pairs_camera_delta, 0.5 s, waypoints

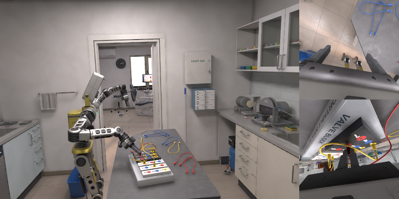R -75 367 1492, 74 65 -16, 34 -16 93, 9. L -224 69 2222, 27 94 18, 25 11 -96, 110. Base. Camera 679, -4 -99 -15

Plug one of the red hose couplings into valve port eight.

R: position x=+0 y=+11 z=+2 rotation rx=+0.1 ry=+0.3 rz=+1.2 grip=-9 | L: position x=+0 y=+0 z=+0 | base forward=+0 left=+0 turn_left=+0.0
